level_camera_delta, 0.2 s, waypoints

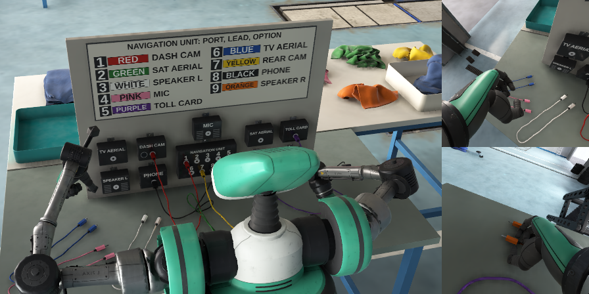R 453 1276 1381, 37 93 9, 24 0 -97, 12, tips 17 28 106, 18 66 108, 7 44 74, -10 40 66, -21 39 59. L -356 1026 1238, 37 91 21, 88 -26 -40, 12, tips 17 -28 107, 17 -66 108, 6 -44 75, -10 -40 66, -22 -39 59. Base. Camera 1272, 2 57 82, 100 -3 0

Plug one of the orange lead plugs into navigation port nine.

R500501500500500500498t500502500i500497500m500500500r500500500l500500500 L500500500500500500499t500500500i499499500m500500500r500500500l500499500 B500500500
